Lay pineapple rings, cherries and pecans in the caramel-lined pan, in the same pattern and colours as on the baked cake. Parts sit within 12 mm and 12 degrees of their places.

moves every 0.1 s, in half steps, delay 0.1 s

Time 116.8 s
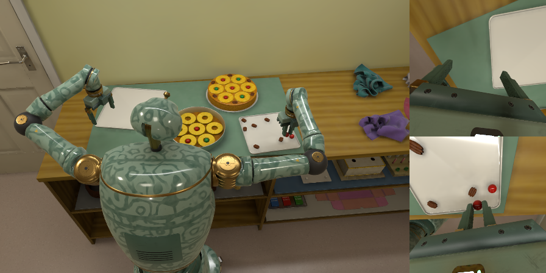C548 R594749479500600500596500528020e599711409 L385729490500600500547500588110e335693440

R402496523499462502500e494484544
R404496524499462502500e489486549
R406496524499464502500
R406498524499464502500
R404496524501462502500
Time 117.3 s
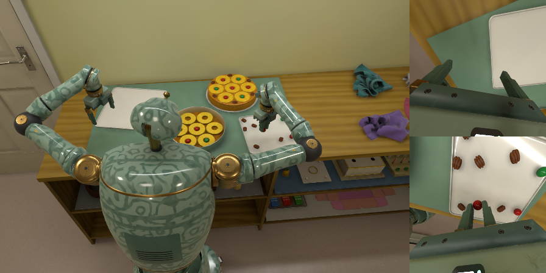C548 R568748486500600500580500560020e596708422 L385729490500600500547500588110e335693440

R404496524501462502500
R404496526499462502500
R404498526500462500500
R406498524500464500500
R406498524499464502500
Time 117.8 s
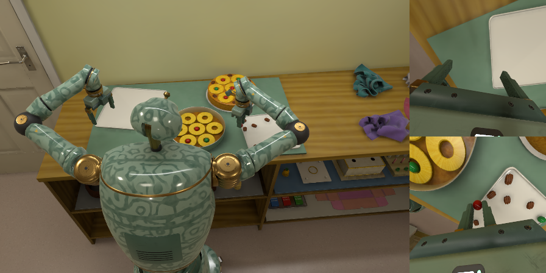C548 R541747493501600500553500585020e588706441 L385729490500600500547500588110e335693440

R406500526501462502500
R406510524501462502500
R416520520499466502500
R447528512499476502500
R478532506501486502500
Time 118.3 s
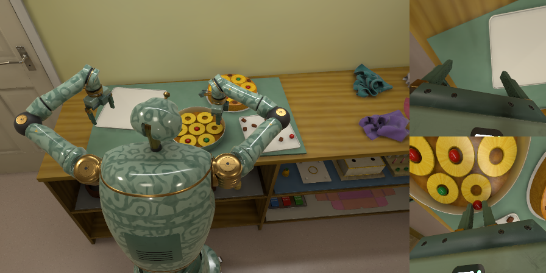C548 R516749500500600499522501598020e573705459 L385729490500600500547500588110e335693440

R496524501
R498510499500498500500
R501502498500500500500
R501500498
hold
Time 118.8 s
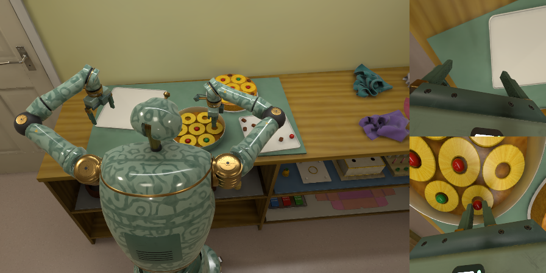C548 R512754501500600500515500599020e571708461 L385729490500600500547500588110e335693440

hold
hold
R501510498
R503522497
R503524497
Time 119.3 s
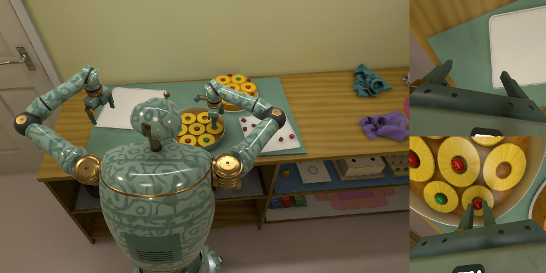C548 R512756501500600500515500599020e571708460 L385729490500600500547500588110e335693440

R501518498500500500507
hold
hold
hold
R501496498
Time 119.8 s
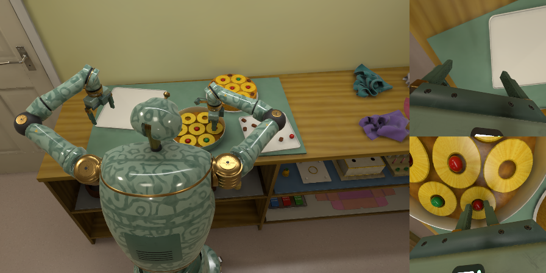C548 R513760501500600500515500599027e571710460 L385729490500600500547500588110e335693440

R502480499
R508460500500500500509
R536452506
R565456512
R588470514
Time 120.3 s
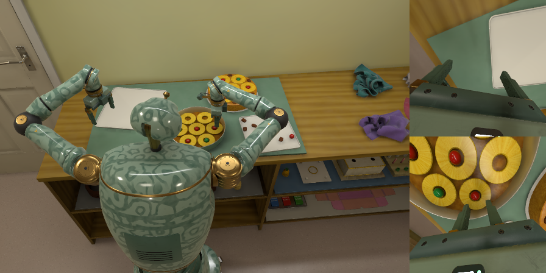C548 R518751502500600500515500599036e573706458 L385729490500600500547500588110e335693440

R597486516
R600496515
R600498515
R600500515
R599500517
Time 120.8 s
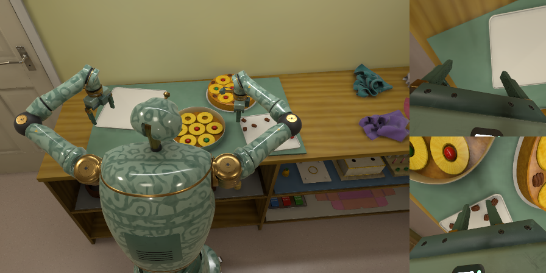C548 R545749506499600500515500599036e583704447 L385729490500600500547500588110e335693440

R599500517
R601500517
R599498517
R599498517
R599500517
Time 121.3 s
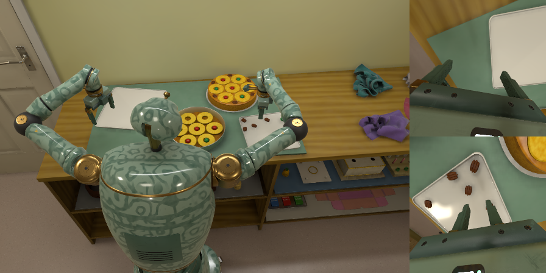C548 R572749511499600500515500599036e587703441 L385729490500600500547500588110e335693440

R599502517
R595508518
R587514516
R557522511
R526526505500500500500
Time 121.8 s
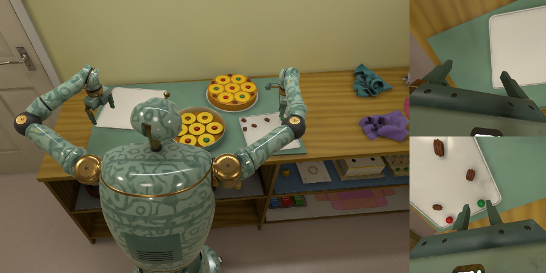C548 R598752514500600500515500599036e586703444 L385729490500600500547500588110e335693440

R508518502
R504508501
R500502500
R500500500
R500500500
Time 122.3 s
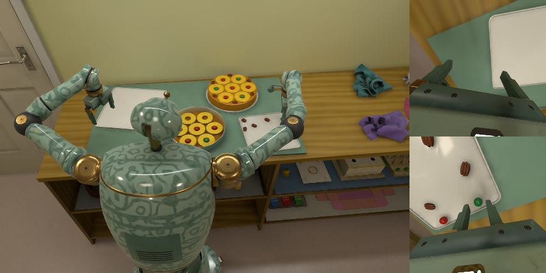C548 R600755515500600500515500599036e585705445 L385729490500600500547500588110e335693440

hold
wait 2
R502510499500500500497
R505522497501500498496
R505524497
R501520498500500500497
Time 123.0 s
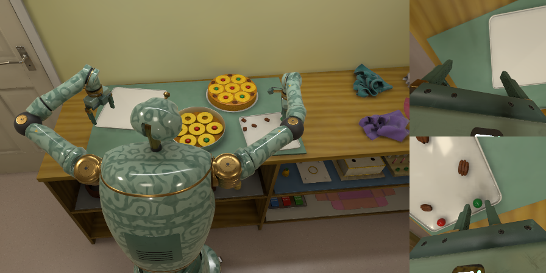C548 R601759515501600500515500599032e585706445 L385729490500600500547500588110e335693440

R498510499
hold
hold
R501498498502500501497
R501498498502500501496
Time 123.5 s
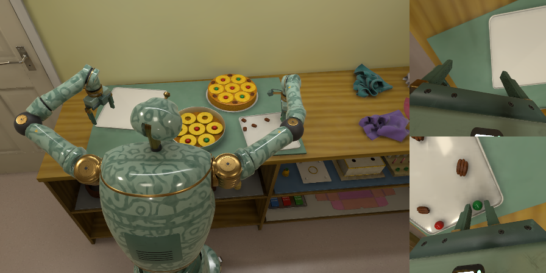C548 R601761515500600500515500599026e585708445 L385729490500600500547500588110e335693440

R501500498500500500500
R501500498500500500497
hold
R500498500500500500497
hold
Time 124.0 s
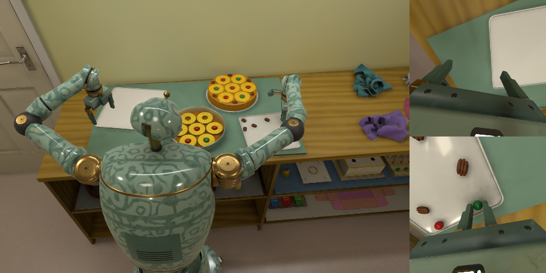C548 R601761515500600500515500599022e586708444 L385729490500600500547500588110e335693440

hold
R499488498
R498466499
R479452501
R448446502
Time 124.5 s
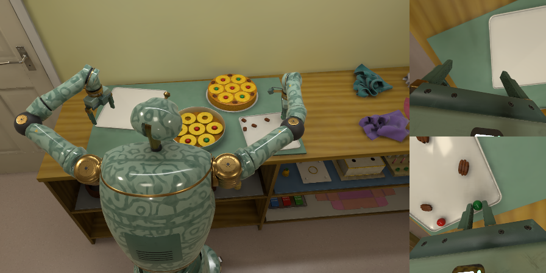C548 R600756515500600500515500599021e585706445 L385729490500600500547500588110e335693440

R421456501
R404472501
R398486501
R396492503
R396496503
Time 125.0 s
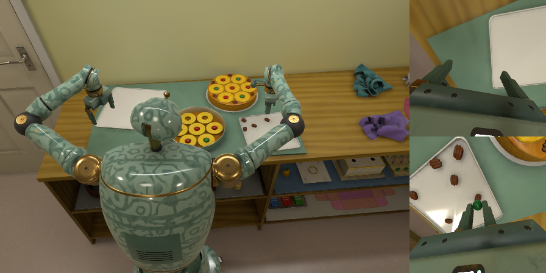C548 R576748516500600500515500599021e585702445 L385729490500600500547500588110e335693440

R396496503500500500500
R394496502
R394494502
R396494503
R396494503
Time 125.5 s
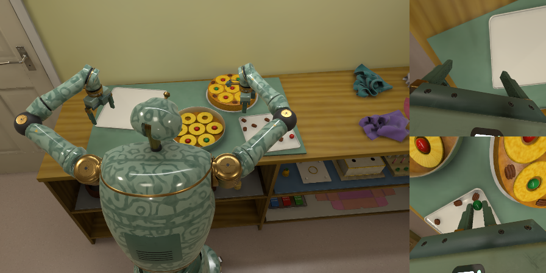C548 R547747517501600500515500599021e579702452 L385729490500600500547500588110e335693440

R396496503
R398494503
R398494503
R396498503
R399508504
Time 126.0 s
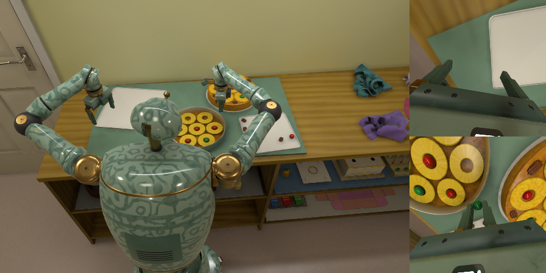C548 R519746518500600500515500599021e566701463 L385729490500600500547500588110e335693440

R408522504
R431532502
R467534499502500501500e482530514
R490528497
R499518498
